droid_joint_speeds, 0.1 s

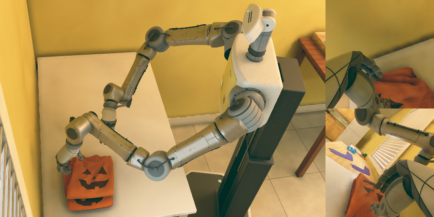R joints 62 31 -100 75 20 28 37, 606 89 908, 8 57 -82, -5 82 56, 32, tips 15 26 134, 24 75 135, 7 75 135, -11 76 132. L joints 44 22 -25 72 26 -96 60, 729 248 933, -32 -23 -92, -76 -51 39, 49, tips 13 -18 134, 25 -83 135, 6 -83 135, -11 -84 132. Torso joints 842. Base. Camera 473 1230 2365, -6 -69 -72, -99 -5 12

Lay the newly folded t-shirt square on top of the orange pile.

[0.00, 0.00, 0.00, 0.00, 0.00, 0.00, 0.00, 0.69, 0.000, 0.000, 0.000, 0.000, 0.000, 0.000, 0.000, 0.000, 0.000, 0.000, 0.000, 0.000, -0.14, 0.01, 0.24, 0.16, -0.12, -0.29, 0.52, 0.48, 0.000, 0.000, 0.000, 0.000, 0.000, 0.000, 0.000, 0.000, 0.000, 0.000, 0.000, 0.000, 0.000, 0.000, 0.000, 0.00]
